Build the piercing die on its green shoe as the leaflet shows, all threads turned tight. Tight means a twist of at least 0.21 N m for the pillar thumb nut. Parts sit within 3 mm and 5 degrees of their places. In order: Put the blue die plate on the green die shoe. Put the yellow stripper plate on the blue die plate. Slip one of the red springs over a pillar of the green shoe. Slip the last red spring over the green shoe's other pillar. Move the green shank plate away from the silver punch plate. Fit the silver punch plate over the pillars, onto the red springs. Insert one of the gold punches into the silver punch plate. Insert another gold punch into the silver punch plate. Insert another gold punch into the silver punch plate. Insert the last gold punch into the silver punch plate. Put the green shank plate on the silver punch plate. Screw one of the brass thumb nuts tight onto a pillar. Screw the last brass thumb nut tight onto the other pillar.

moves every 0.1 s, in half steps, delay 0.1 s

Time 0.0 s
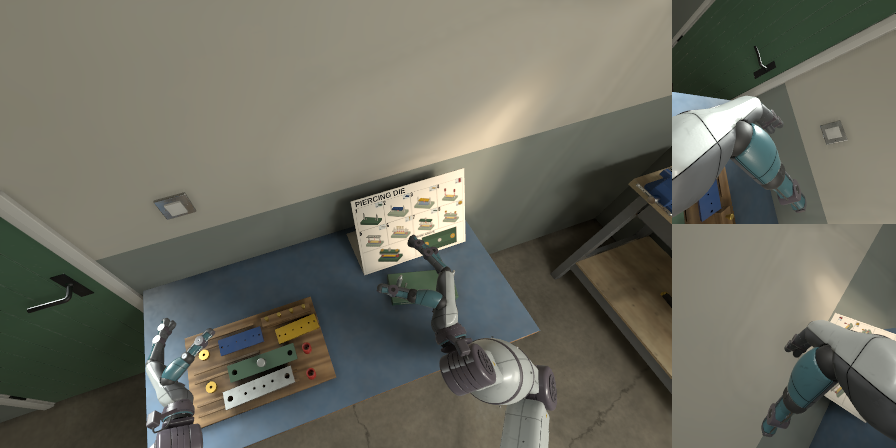C557 R530676343419500558558495581119t521486652i530630654m506630655e629769292 L399707315527501596592469475119t521513652i530370654m506370654e373799216

hold
R500496500e491504502 L500496500
R500488498e474510506 L500488498e517502516
R500478498e457512508 L500478498e528502527
R499470498e451506507 L500470500e534496531
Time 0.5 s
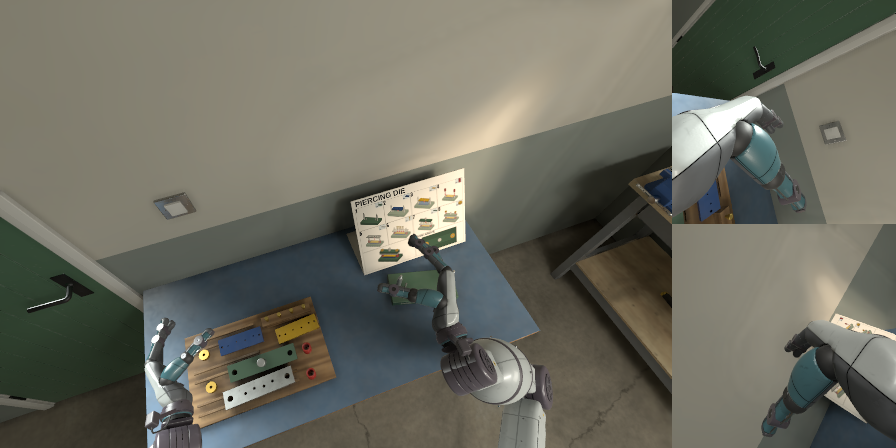C557 R531674343418500558558495581119t521486652i530630654m506630655e625770293 L399705314527501596591469474119t521513652i530370654m506370654e376799219

R500462500e452496503 L500462500e531482526
R500452498e454484503 L500454498e531474526
R500446498e453476505 L500446498502500500500e528466529
R502494499e512488501 L501502502500500500500
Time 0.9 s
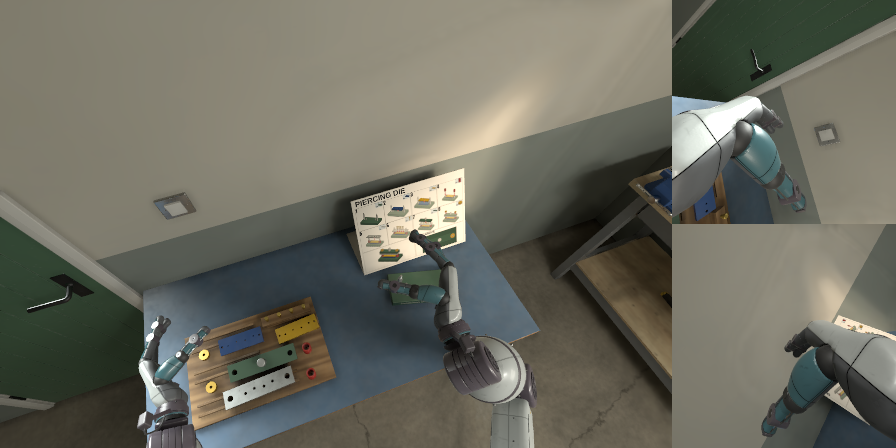C557 R530671344418501558558496582119t521486652i530630654m506630655e615773294 L399701314527501596591469475119t521514652i530370654m506370654e380797221

hold
hold
hold
hold
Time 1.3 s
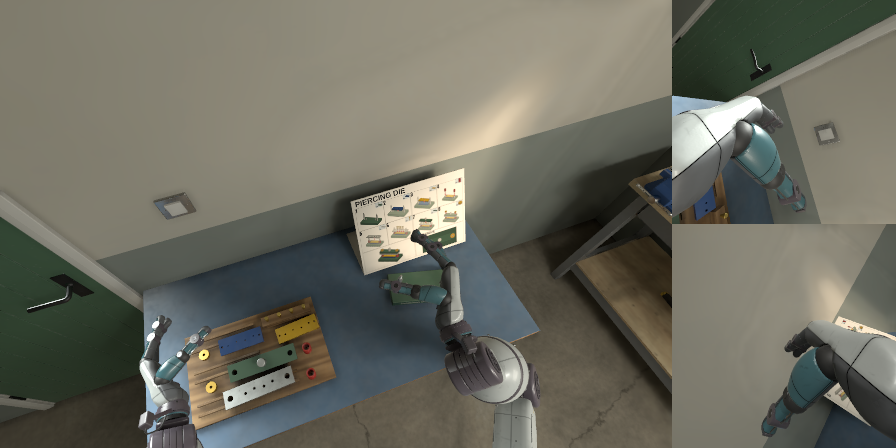C557 R531669342419500558558495581119t521486652i530630654m506630655e619769294 L399700314527501596592469475119t521514652i530370654m506370654e380797222

B500499501
B501495504
B501492506
L504498501 B501493506
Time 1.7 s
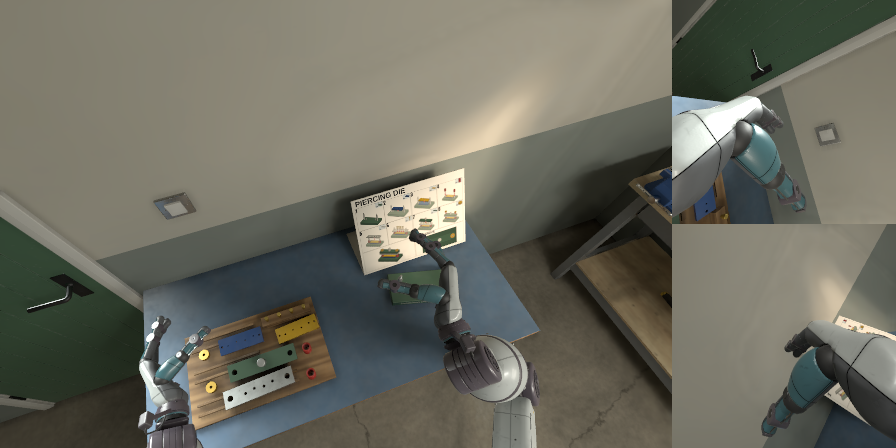C557 R530669343418500557557495582119t521486652i530630654m506630655e619769295 L399700314526501597592469475119t521514652i530370654m506370654e381797221

hold
B500499501
B500499501
B500497502
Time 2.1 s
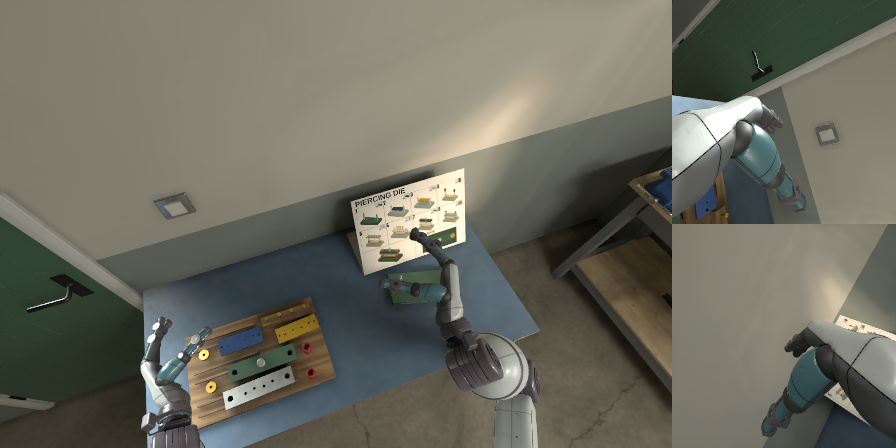C557 R530669343418500557557495582119t521486652i530630654m506630655e620769296 L399700313525501597592469476119t521514652i530370654m506370654e381797220

B501496502
B501495503
B501494504
B501493505
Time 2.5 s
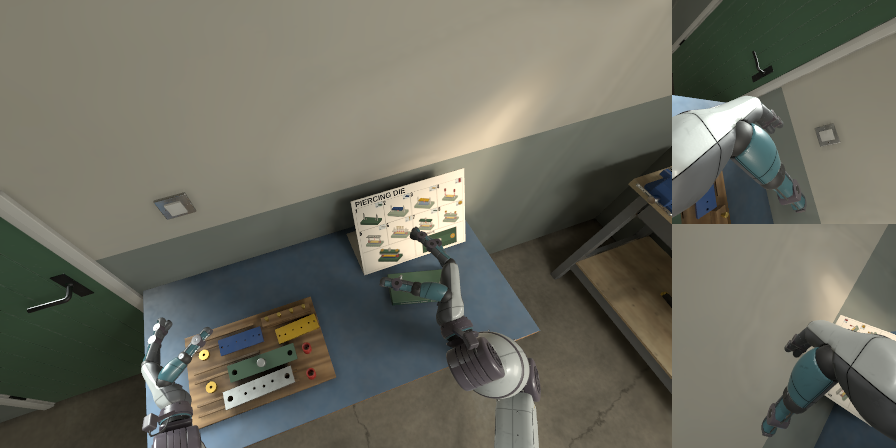C557 R531669344417500556556495583119t521486652i530630654m506630655e620769298 L400700313525501597592469477119t521514652i530370654m506370654e383797220

B501493506
B501492506
B501492506
B501491507
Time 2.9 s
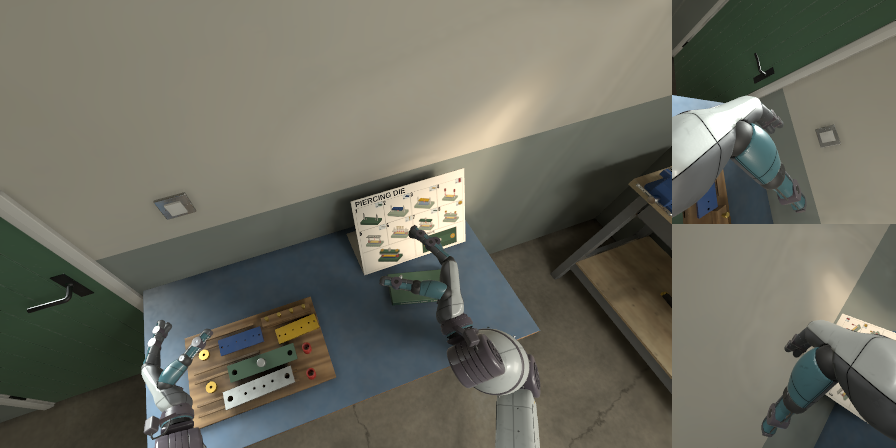C557 R531669345416500555555495584119t521486652i530630654m506630655e621769300 L401700312523501597592469478119t521514652i530370654m506370654e385797218

B501490508
B502489508
B502489508
B502489508
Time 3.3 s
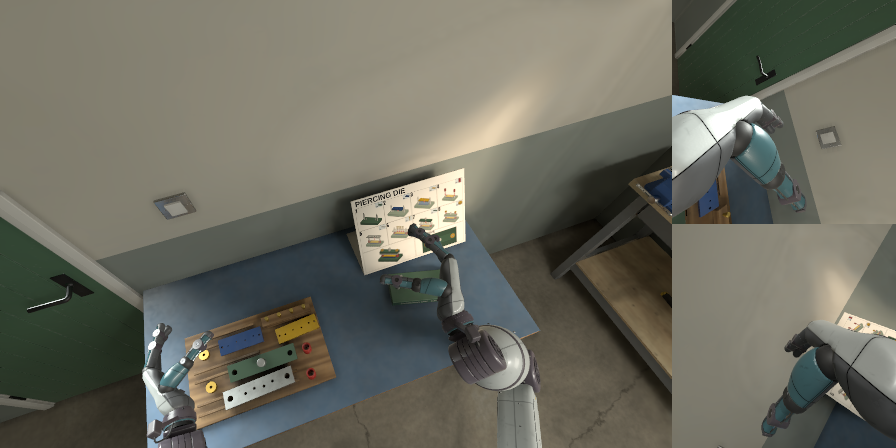C557 R531669346415500553553495585119t521486652i530630654m506630655e622769304 L402700310521501598593469480119t521514652i530370654m506370654e388797216

B501489508
B501489508
B502489509
B502489509
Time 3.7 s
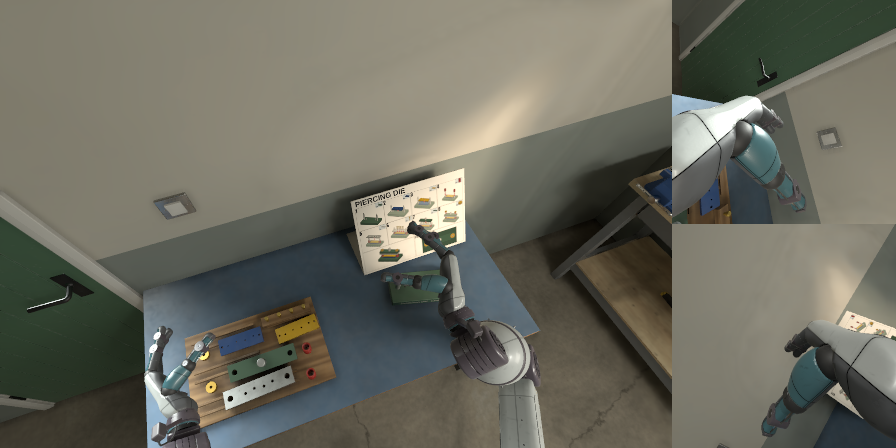C557 R531669348414500551551495586119t521486652i530630654m506630655e623769307 L402700308519501598593469483119t521514652i530370654m506370654e391797214

B502489508
B501489508
B501489508
B501489508
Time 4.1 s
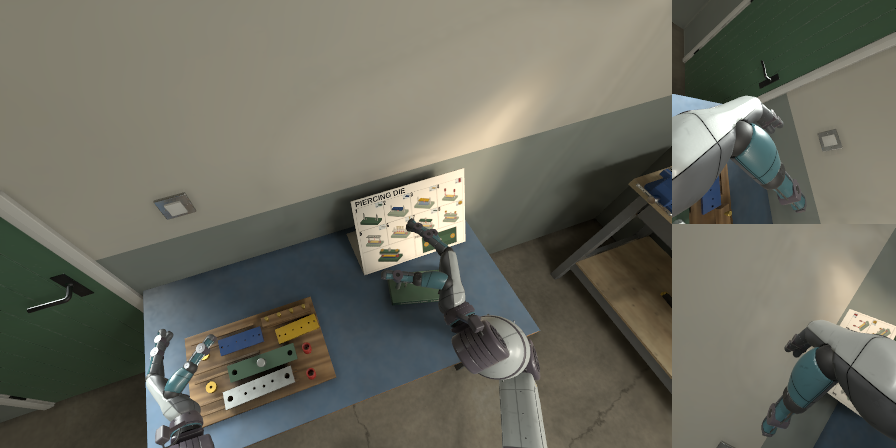C557 R531669349413500549549495587119t521486652i530630654m506630655e624769311 L403700307516501599594469485119t521514652i530370654m506370654e394797212

B502490507
B502491507
B501492506
B501492506
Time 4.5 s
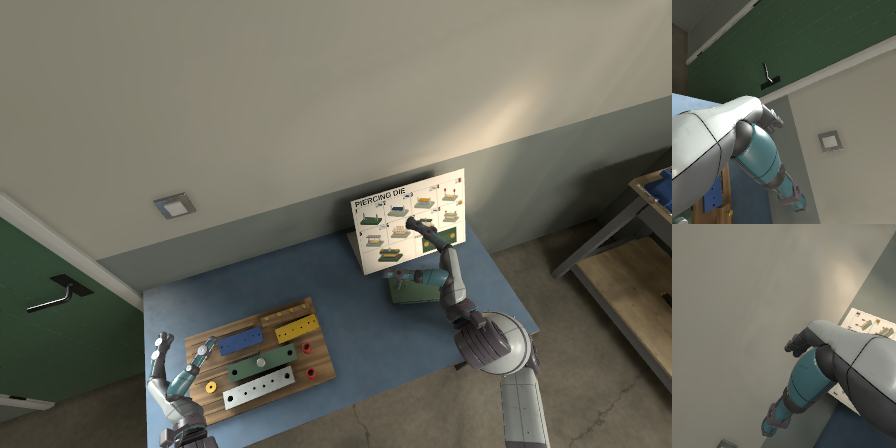C557 R531669351412500547547495588119t521486652i530630654m506630655e625769314 L404700306514501599594469487119t521514652i530370654m506370654e397797211

B501493505
B501493505
B501494504
B501495504
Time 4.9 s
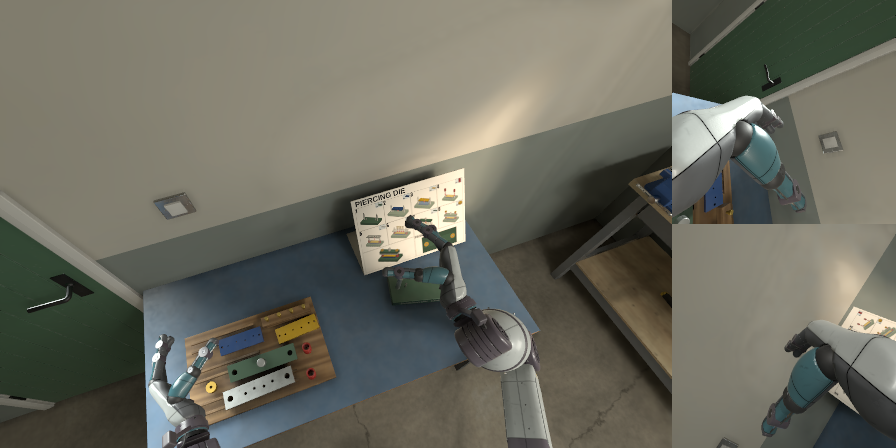C557 R531669352411500546546495589119t521486652i530630654m506630655e625769316 L405700305513501599594469488119t521514652i530370654m506370654e399797210

B500497503
B500498502
B500498501
hold
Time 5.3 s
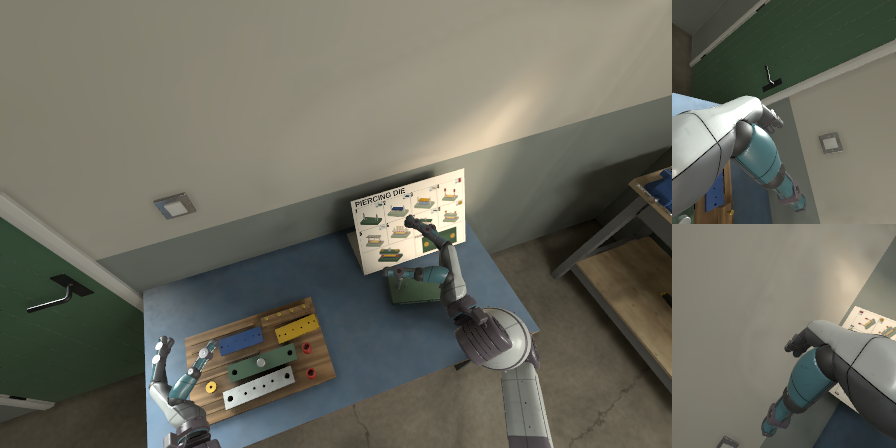C557 R531669352411500545545495589119t521486652i530630654m506630655e626769317 L405700304512501599594469489119t521514652i530370654m506370654e400797210

hold
hold
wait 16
R500498500 L500498500
R500490500e475506500 L500490500e512500517
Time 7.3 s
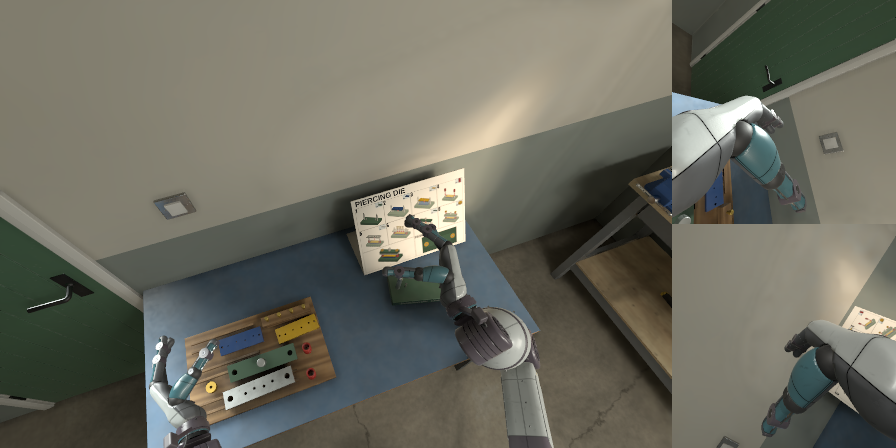C557 R531669352411500545545495589119t521486652i530630654m506630655e626769317 L405700304512501599594469489119t521514652i530370654m506370654e400797210

R500480500e453508499 L500480500e526498531
R500502502 L500502502e499500498
hold
hold
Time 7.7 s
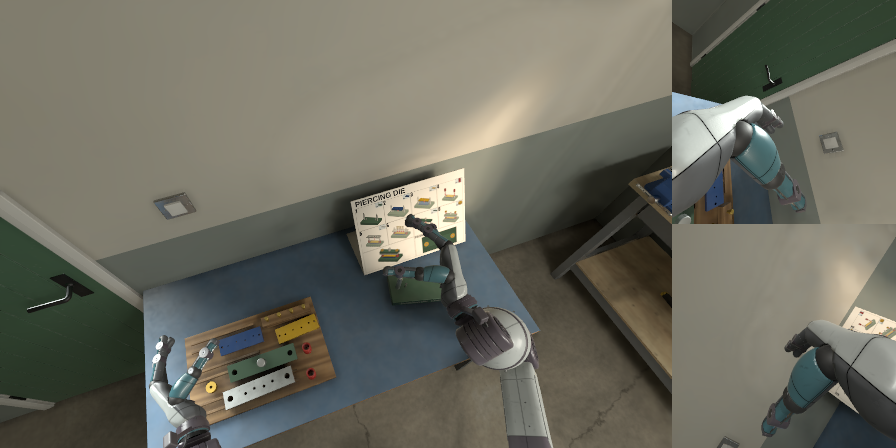C557 R531668352411500545545495589119t521486652i530630654m506630655e624769317 L405699304512501599594469489119t521514652i530370654m506370654e400796210

hold
hold
hold
Re523486499
Re552466496
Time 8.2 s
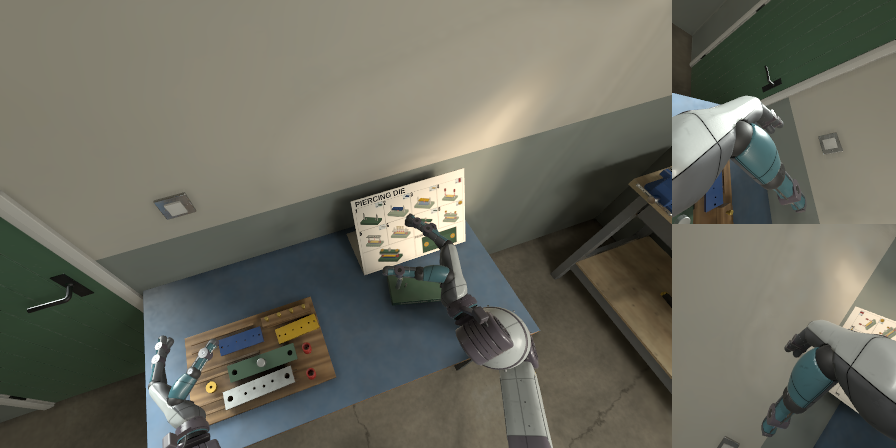C557 R531668352411500545545495589119t521486652i530630654m506630655e626768317 L405700304512501599594469489119t521514652i530370654m506370654e400797211

Re571452494
Re574446491
Re571444488
Re567442487
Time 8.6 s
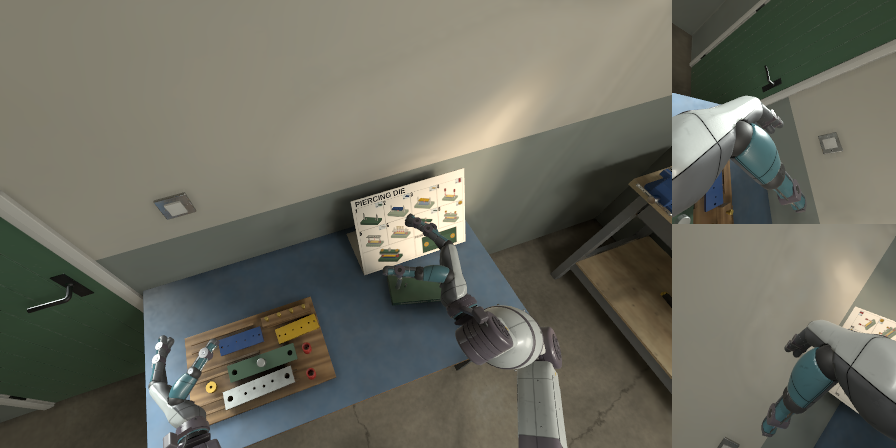C557 R531668352411499545545495589119t521486652i530630654m506630655e640758316 L405700304512501599594469489119t521514652i530370654m506370654e400796210

Re563442486
Re557442485
R502500500e556442482
Re543456485
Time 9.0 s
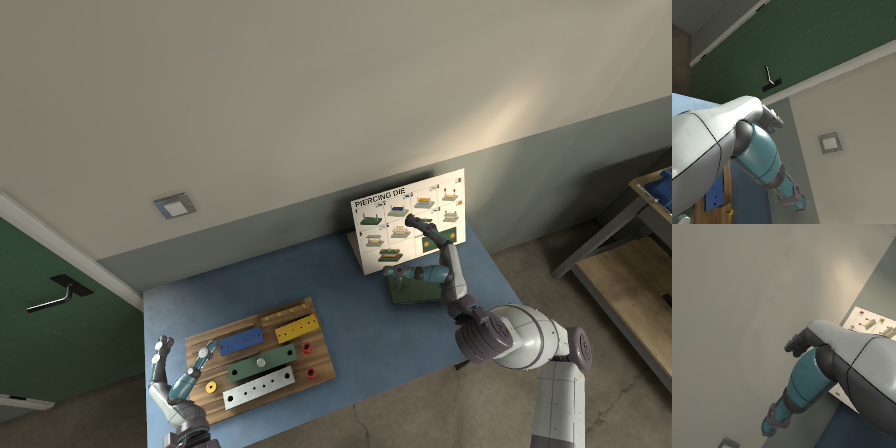C557 R531668352411499545545495589119t521486652i530630654m506630655e652746313 L405700304512501599594469489119t521514652i530370654m506370654e400796211

hold
hold
hold
R500498500 L500498500
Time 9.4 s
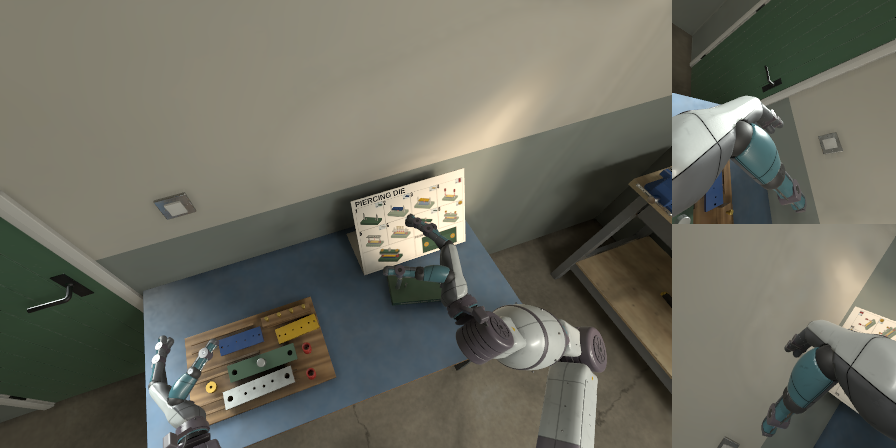C557 R531668352411500545545495589119t521486652i530630654m506630655e654743312 L405700304512501599594469489119t521514652i530370654m506370654e400797211

R500490498e480514506 L500490498e513500515
R500480498e460526511 L500480498e524498528
R500472500e450524511 L500470500e531490534
R500464500e451514509 L500462500e529478532
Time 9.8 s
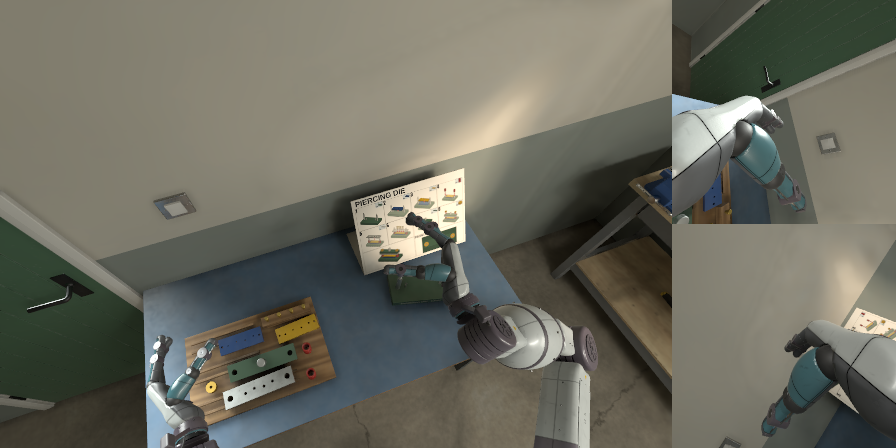C557 R531664352411500545545495589119t521486652i530630654m506630655e648747313 L405696304512501599594469488119t521514652i530370654m506370654e404795215

R500452498502500500500e449502506 L500452498e527468531
R499442496e447494508 L500444498502500500500e527460535
R499442498e449486508 L500442500e523458534
R498450500e458482504 L500450500e520460527
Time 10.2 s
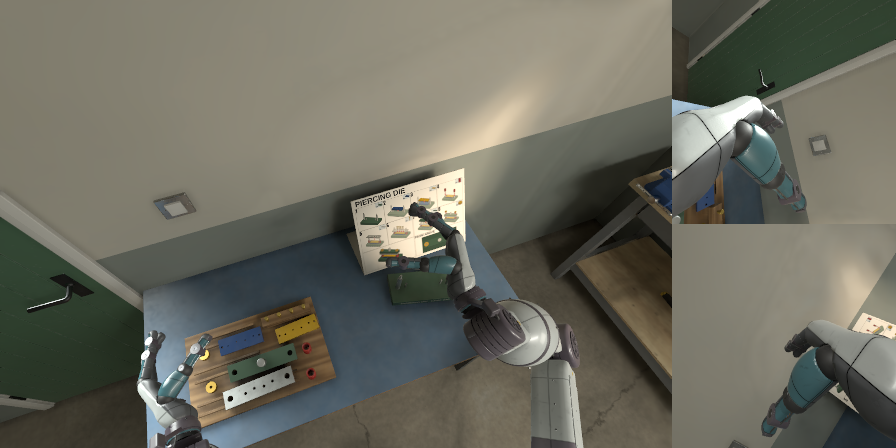C557 R532653351411500545545494589119t521486652i530630654m506630655e638746315 L405685304512500599594469488119t521514652i530370654m506370654e409788222

R500456502e467482500 L500456500e518462521
R500456500e469480499 L502456500e518462519
R500452498e469476499 L502452500e518460519
R500452498e469474499 L500452500e519458517
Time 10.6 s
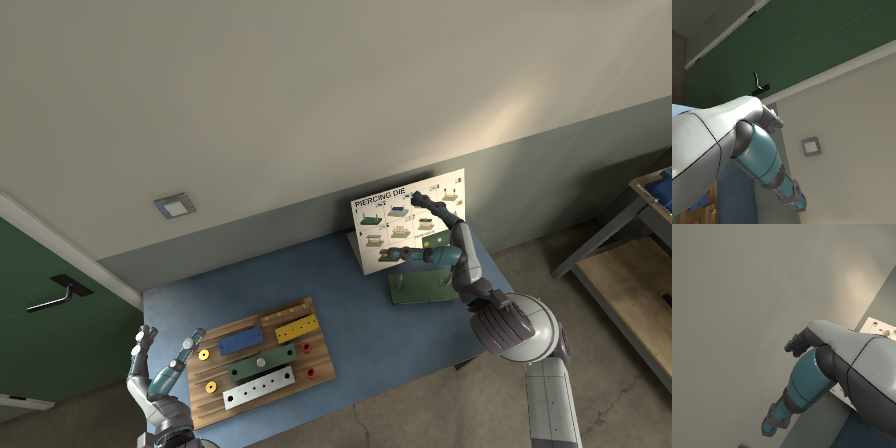C557 R532644351411499545545494589119t521486652i530630654m506630655e631741315 L405675304512500599594469488119t521514652i530370654m506370654e413779227

R500456500e474474496 L500456500e520460513
R500454500502502500500e476472496 L500454498e520460513
R500452498e474470496 L500452498e521458515
R500454498e475470494 L500454498e522460511
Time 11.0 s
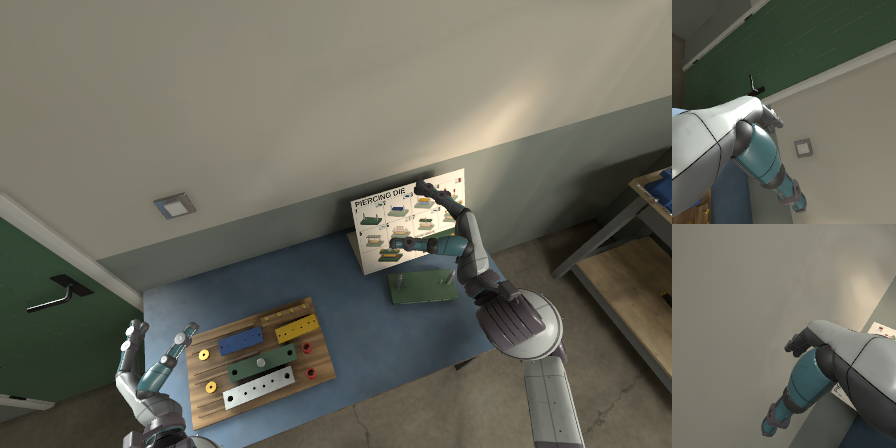C557 R532634351411499545545494589119t521486652i530630654m506630655e626735314 L405666303512500599594469488119t521514652i530370654m506370654e417771230

R500450498e473468493 L500450500e521456513
R500450500e473468492 L500450500502500500500e524456512
R500452500e474468490 L500452500e524456510
R500458500500500500500e477472486 L500458500e527460508
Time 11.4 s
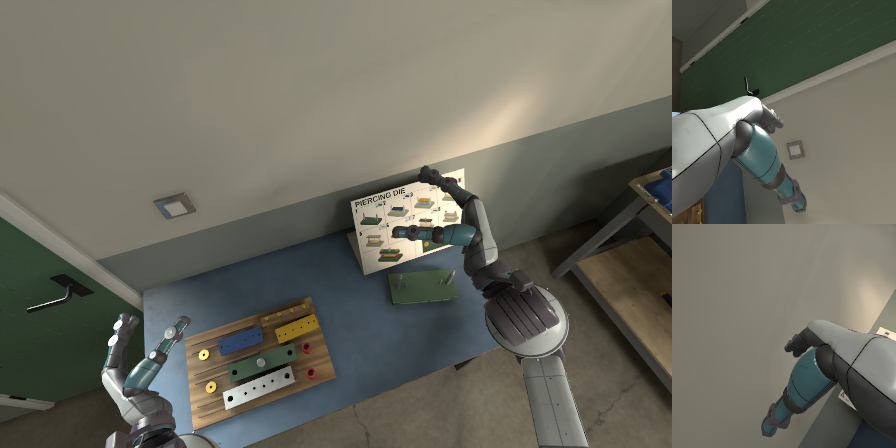C557 R532624351411499545545494589119t521486652i530630654m506630655e621728313 L405656303513499599594469488119t521514652i530370654m506370654e421762232

R500456498e479472485 L500456498e527458508
R500458498e477472484 L502456499e529458507
R500456498e474472481 L500456500e533458508
R498458500e468474478 L500458500e537458509
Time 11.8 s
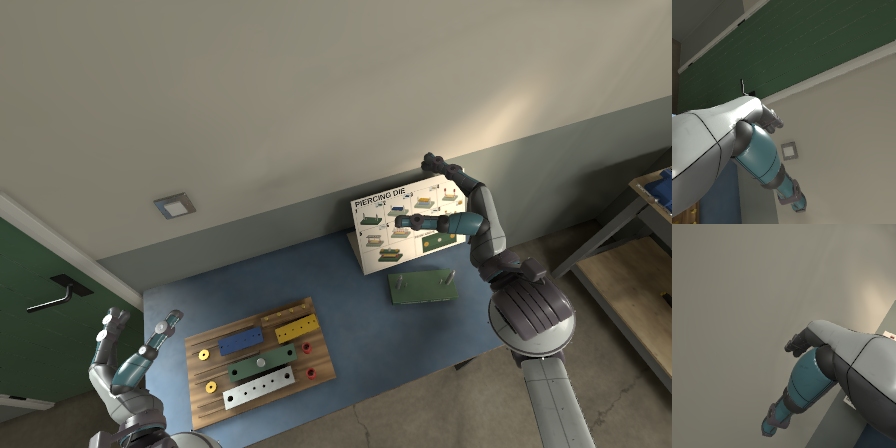C557 R532615350411499545545494589119t521486652i530630654m506630654e616723310 L405646303513499599594469488119t521514652i530370654m506370654e427753234

R498462501e465478475 L500462502e544460506
R497472503e467484467 L500470502e549466501
R499482506498500500500e470492464 L499482504498500500500e552474496
R498496508e466506471 L501496504e549486503
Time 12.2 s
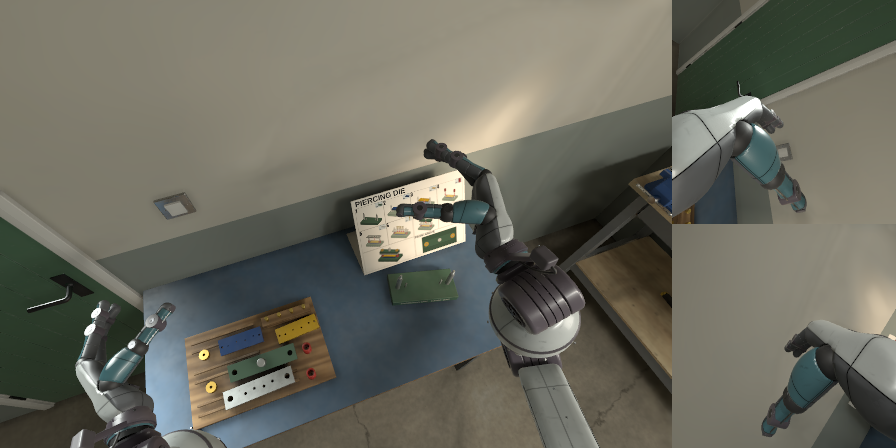C557 R531608351411499545545494589119t521486652i530630654m506630655e609719303 L405640303513499599594469488119t521514652i530370654m506370654e437746234

R498506508e465514483 L499506506498498500500e533496510
R499508506498502500500 Le514502512
R498496501
L500492498500500500500
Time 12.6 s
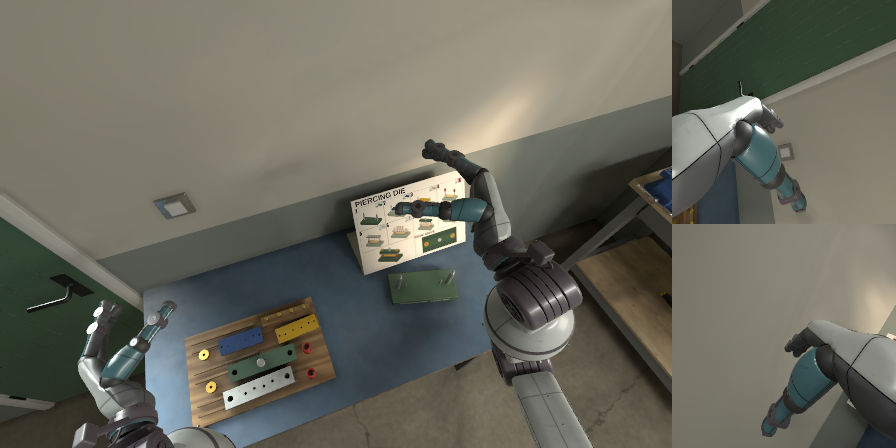C557 R531610352411500545545495589119t521486652i530630654m506630655e605721301 L405641305512501599594469489119t521514652i530370654m506370654e441746235

hold
hold
B500498501
B501495503
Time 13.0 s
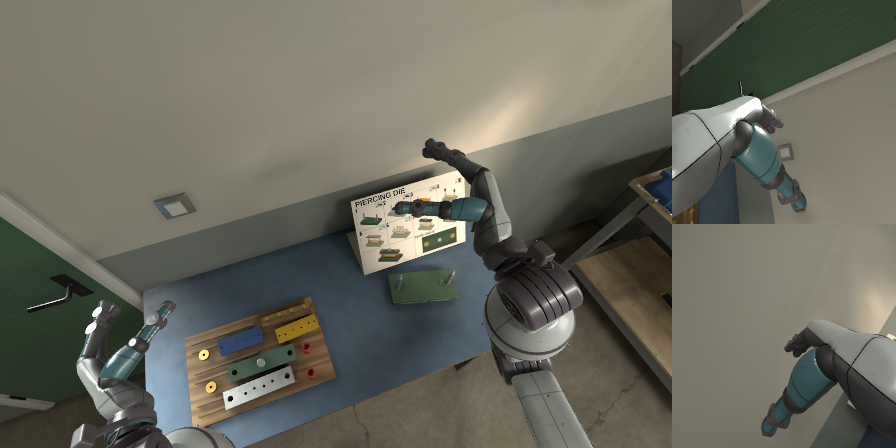C557 R531610352411500545545495589119t521486652i530630654m506630655e605721302 L405641304512501599594468489119t521514652i530370654m506370654e441746235

B502491506
B502487509
B502484511
B503481513
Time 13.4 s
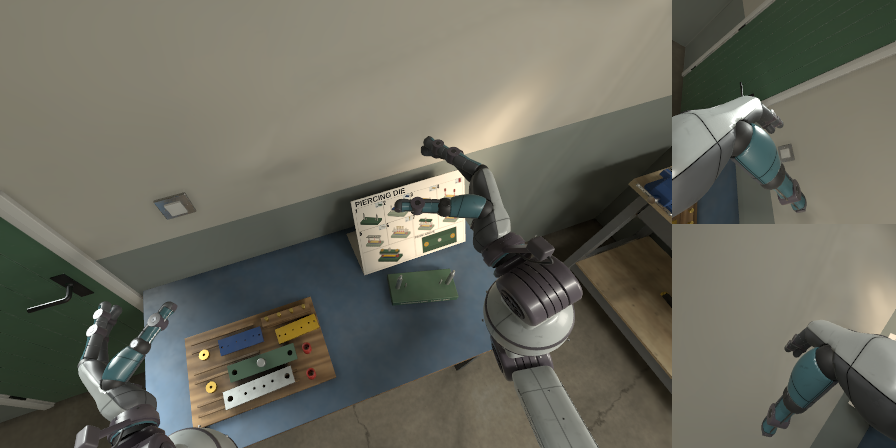C557 R531610354410500543543495590119t521486652i530630654m506630655e606721305 L406641303510501600594468491119t521514652i530370654m506370654e444746235

B503478516
B504475518
B504472520
B505470521
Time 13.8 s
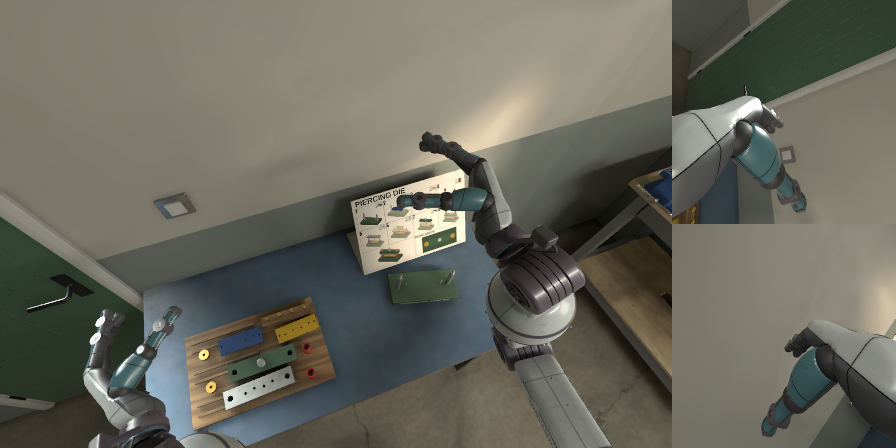C557 R531609357408500539539495592119t521486652i530630654m506630655e609721312 L409641300505501600595468496119t521514652i530370654m506370654e450746234

B505468523
B506465524
B506463526
B507462527
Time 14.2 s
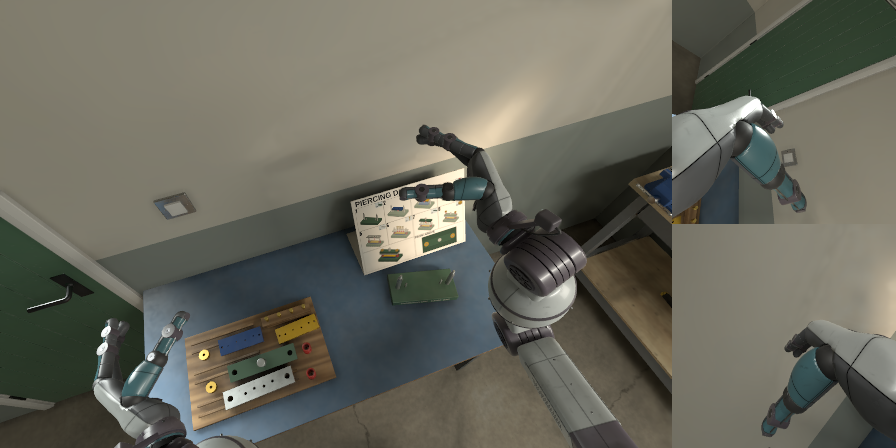C557 R532609361405500533533495594119t521486652i530630654m506630655e612721322 L414641296498501600595468502119t521514652i530370654m506370654e459746234

B507461528
B507460528
R500500500 B507459529
B507458529
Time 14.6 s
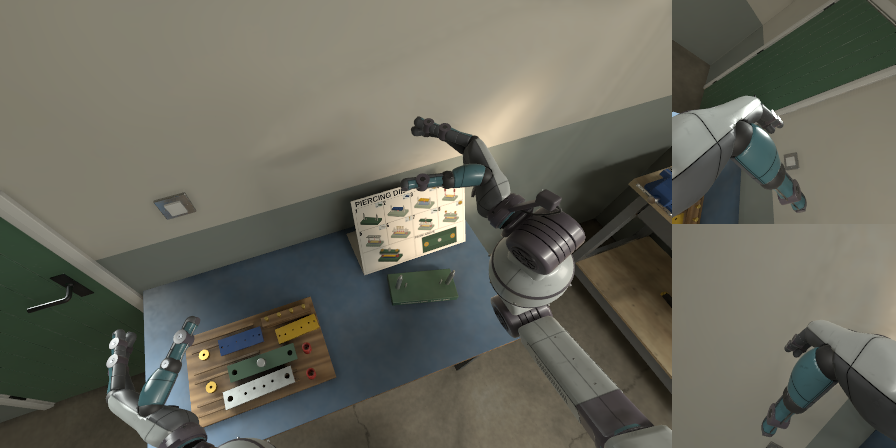C557 R531609367403500525525495597119t521486652i530630654m506630655e614721334 L419641293490501600594469510119t521514652i530370654m506370654e469746234

B507458529
B507459529
B507459529
B507460529
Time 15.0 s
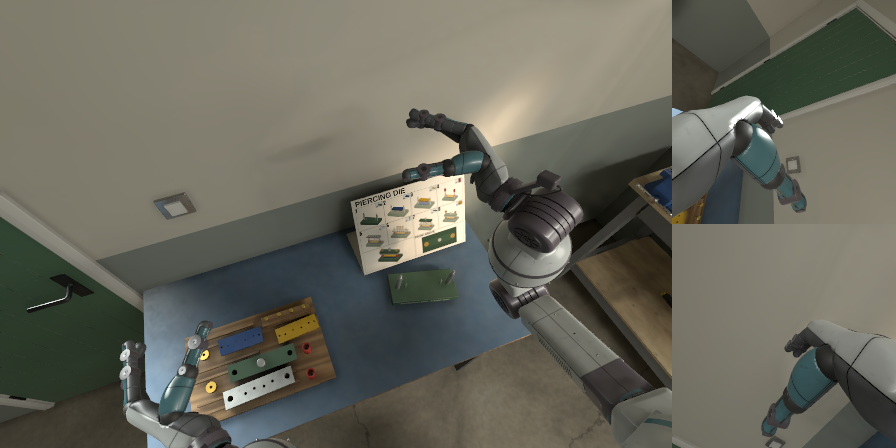C557 R531609373401500517517495598119t521486652i530630654m506630655e616721347 L425641289482501598593469517119t521514652i530370654m506370654e480746235

B506461528
B506462527
B506463526
B506465525
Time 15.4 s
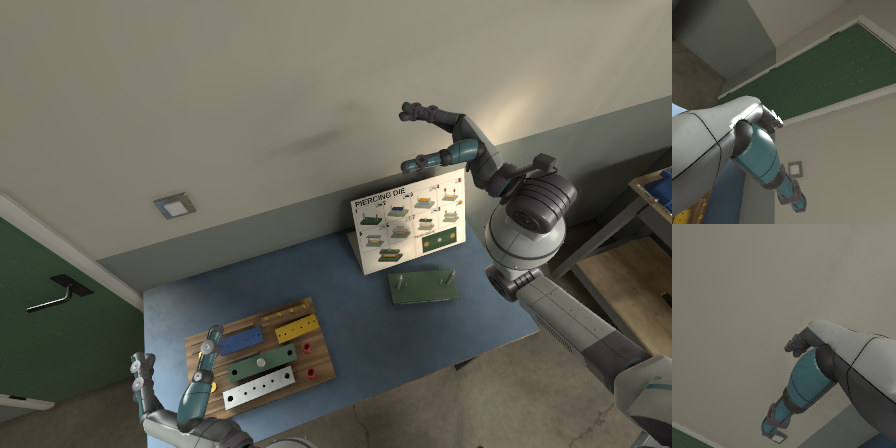C557 R530609378400500509509495599119t521486652i530630654m506630655e616721359 L430641286474501597592469525119t521514652i530370654m506370654e489746236

B505467523
B505470521
B505472519
B504475517
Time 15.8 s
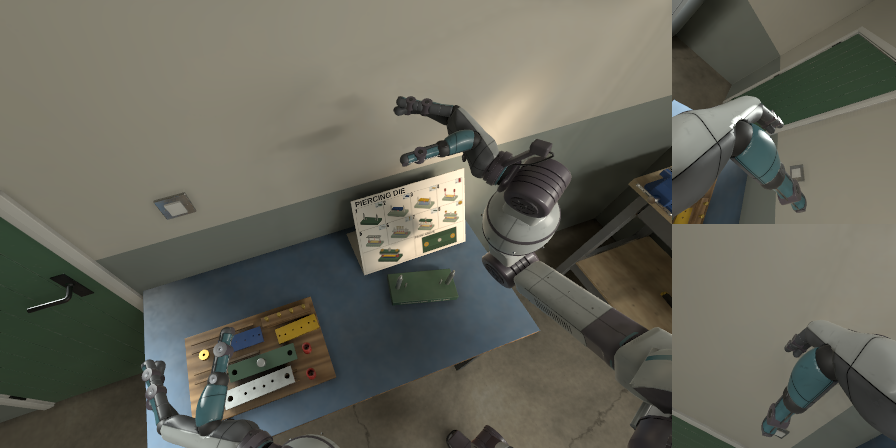C557 R528609382400500503503495600119t521486652i530630654m506630655e616721368 L435641285468501595590469530119t521514652i530370654m506370654e497746238

B503478516
B503481514
B503484511
B502488508
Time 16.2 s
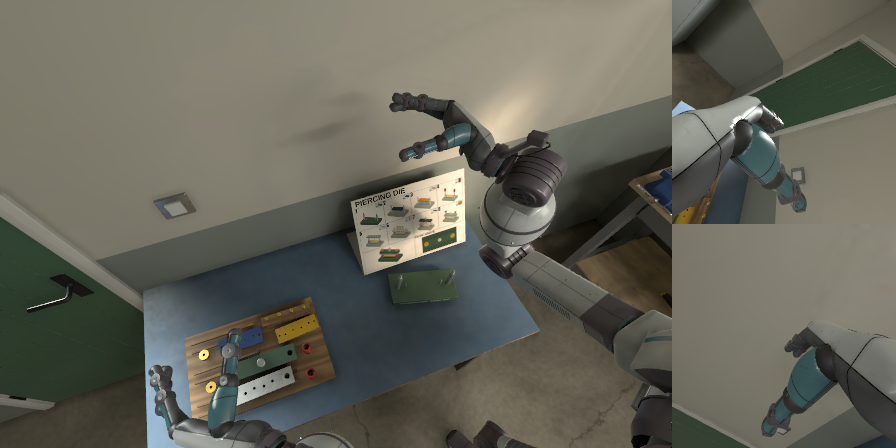C557 R528609385400500499499495600119t521486652i530630654m506630655e616721374 L438641284464501593589469534119t521514652i530370654m506370654e502746240

B501491506
B501495504
hold
hold
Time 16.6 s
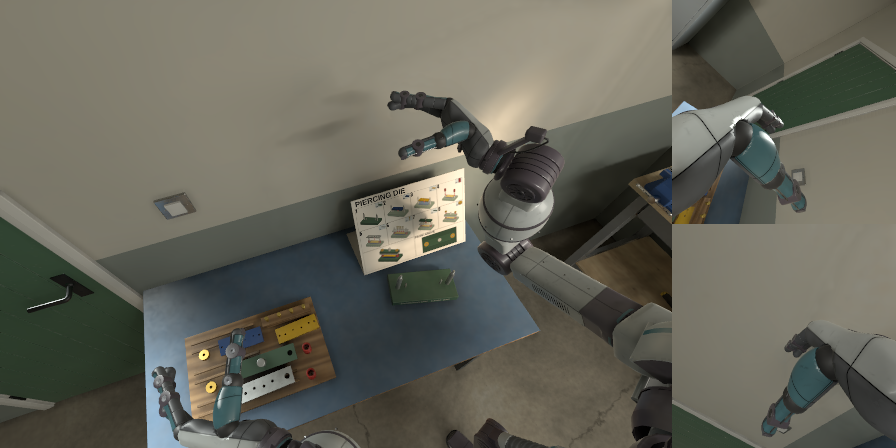C557 R527609386400500497497495600119t521486652i530630654m506630655e615721376 L439641283463501593588469535119t521514652i530370654m506370654e503746240

hold
hold
hold
hold
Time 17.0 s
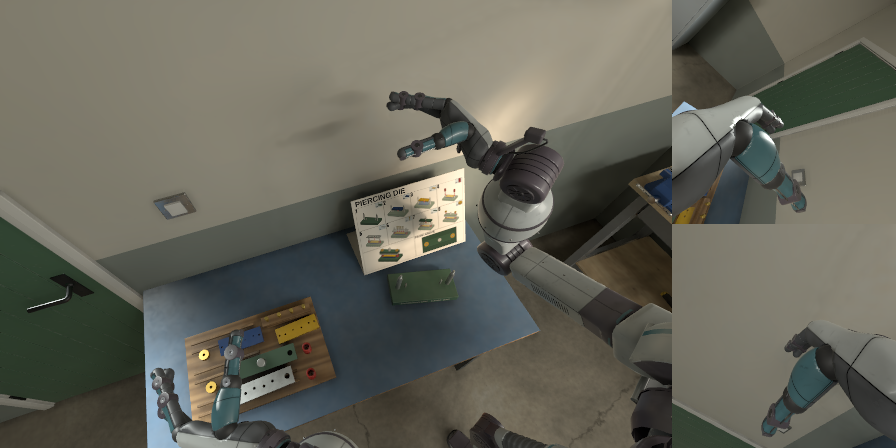C557 R527609385400500497498495600119t521486652i530630654m506630655e615721376 L439641283463501593588469535119t521514652i530370654m506370654e503746240

hold
Li501500500m501500500
Li503500500m502500500
Lm503500500
Li503499500
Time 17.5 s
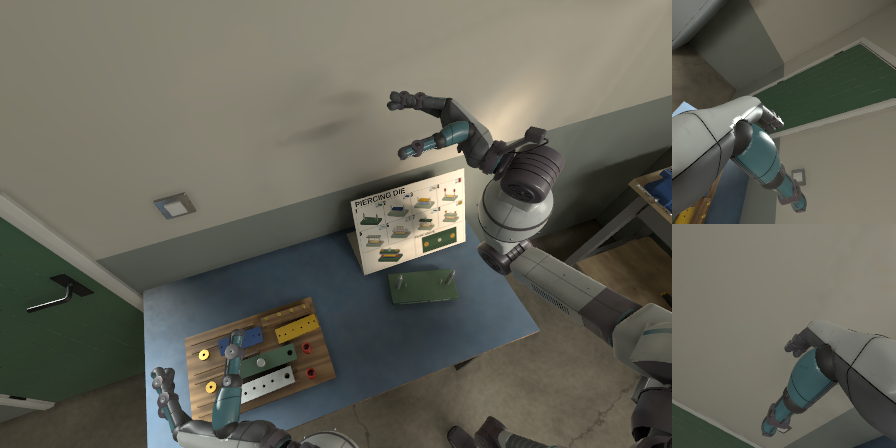C557 R527609385400500497497495600119t521486652i530630654m506630655e615721376 L439641283463501593588469535119t521514652i532371654m507370654e503746240

hold
hold
hold
R504500501 Li500503501
R520498511500504500500 L497494503498504501500t500497501i500506501m500504500
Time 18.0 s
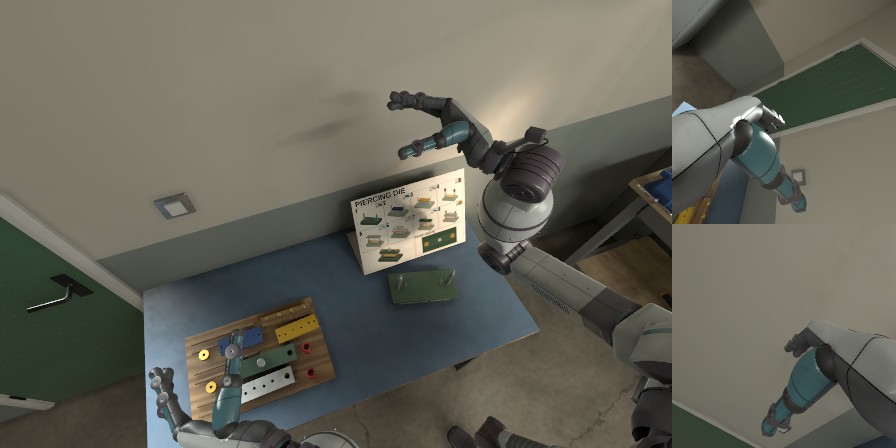C557 R527609385400500497497495600119t521486652i530630654m506630655e616721376 L439641283463501593588469535119t521514652i534370654m509370654e503746240

R538496521500506500500 L494494507494508501500t500493501i500509501m500507500
R554494531500510500500 L488514514485516503500t500490501i500510500m500510500
R561494535500510500500 L485540519478522505500t500489501i500510500m500511500
R563494536500510500500e540496520 L480558522474526506500t500490500i500510500m500511500
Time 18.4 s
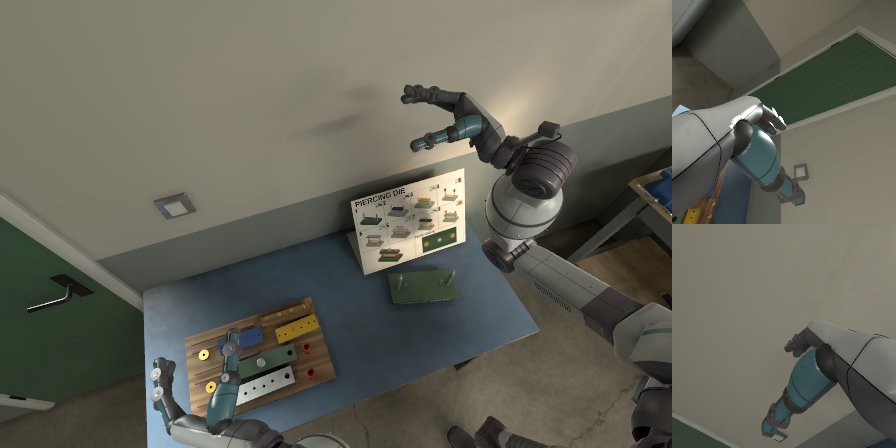C557 R537609391400500503503495600119t521486652i530630654m506630655e621721378 L437644286473509596592473529102t522504653i534383655m509380654e501745236

R561492535500510500500e542492520 L478560524474528504500t500489500i500505500m500511500
R561492537500512500500e541494516 L477564525474530504500t500496500i500504500m500505500
R563492536500512500500e540494514 L479562526476530505500t500496500i500504500m500505500
R563494536500512500500 L480564524474528506500t500497500i500502500m500501500
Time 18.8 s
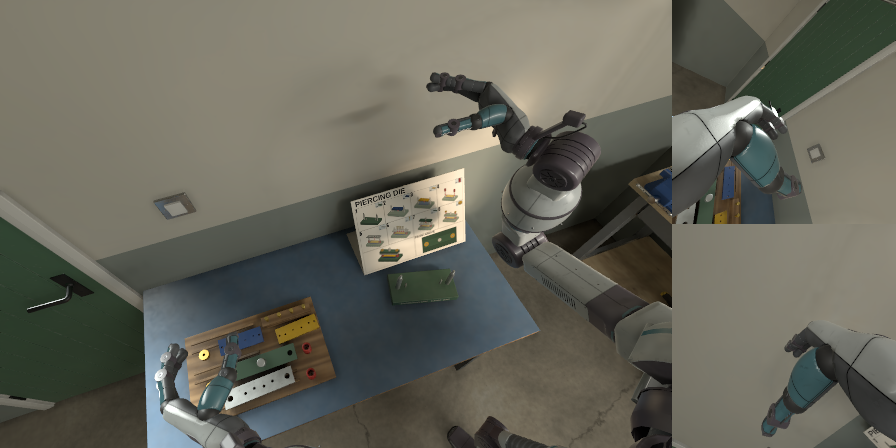C557 R550607399401500511511495599119t521486652i530630654m506630655e629720382 L434658291492526596597480513085t522495653i534390655m509390654e500747227

R563494536500512500500 L481562526474528506500t500486500i500505500m500506499
R563492536500512500500 L479562526474528506500t500499500i500501500m500501500
R561492537500512500500 L479564528474528504500t500496500i500503500m500503500
R561494537500512498500e544494513 L479564528474528504500t500505500i500499500m500498501
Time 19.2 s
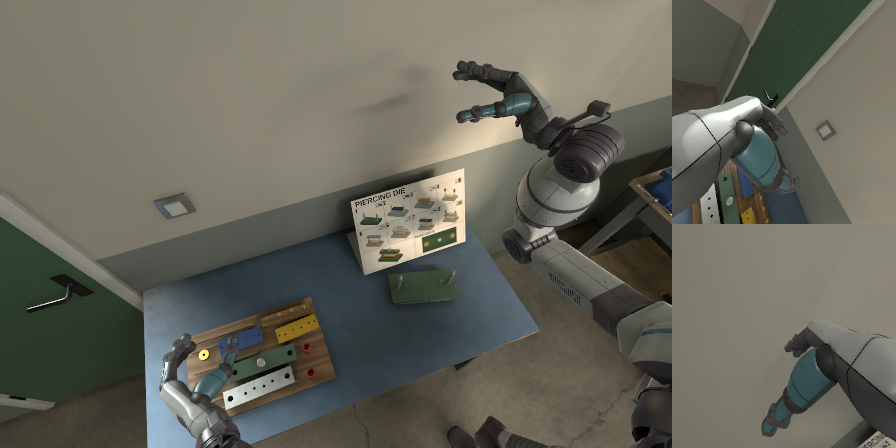C557 R563606406402499519519495598119t521486652i530630654m506630654e637720384 L430671297510543590599485496076t522489654i534393655m509393654e497746219

R563492538500510500500e545492511 L481562528474528504500
R565494536500510500500e543496510 L481562528474528506500
R563494536500512500500e539496507 L483562529476526507500
R561494537500512500500 L480562530476526507500
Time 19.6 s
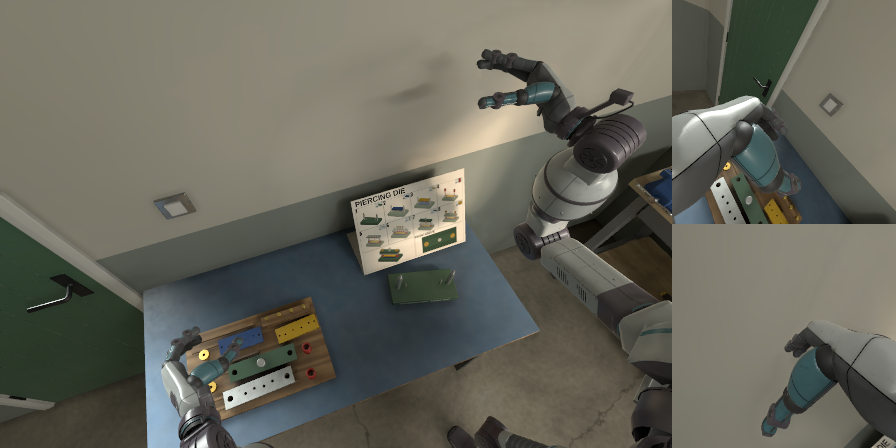C557 R576604414404500526526495596119t521486652i530630654m506630655e646719386 L427685302525559577597487479079t522492654i534392655m509392655e494743215

R561490537500512500500 L480562530476528507500
R561496537500512500500 L480564530475528509500
R561494535500512500500 L482564531478526513500
R563494536500512500500e540494505 L485562529483526519500
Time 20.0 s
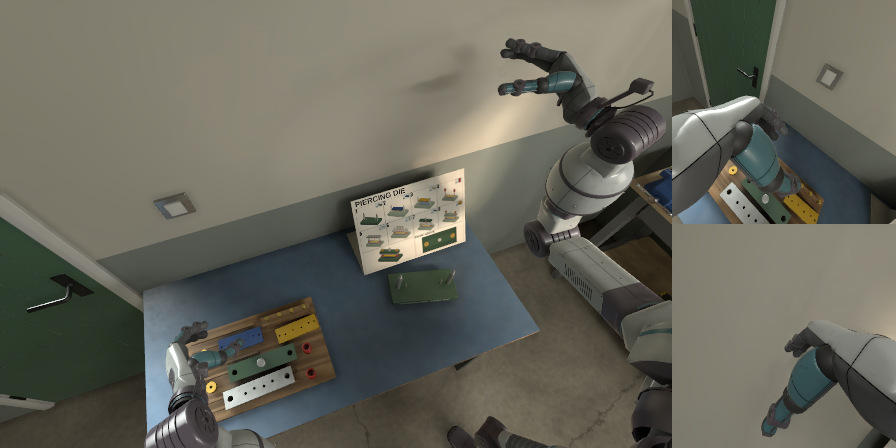C557 R589603422406500534534495594119t521486652i530630654m506630655e653718387 L424698308534573559592488462079t522492654i534392655m509392655e490738213

R561492535500512500500e540494505 L485562529487528521500
R556494532500510500500 L487562530486528523500
R545494525500508500500 L485562529486526523500
R525498516 L485566529486526523500
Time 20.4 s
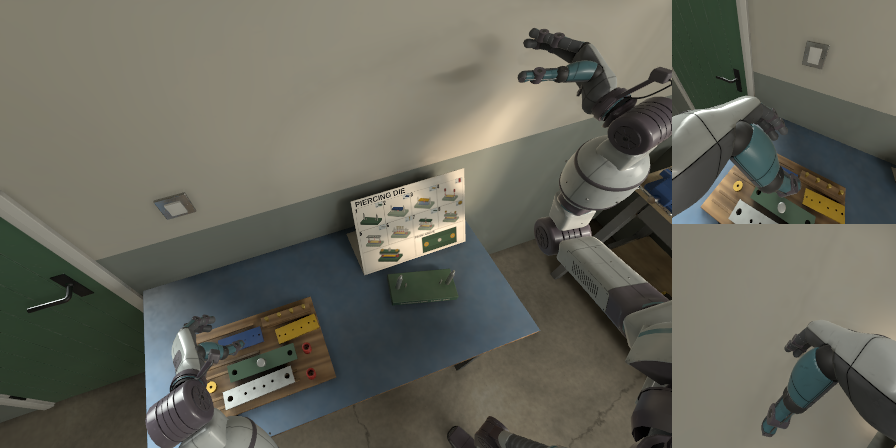C557 R601601428408500540540495591119t521486652i530630654m506630655e660717388 L421712313533583544584497445079t522492654i534392655m509392655e489737212

L485566529487526521500
L485564529487528521500
L485564529487528521500
L487564528488528524500
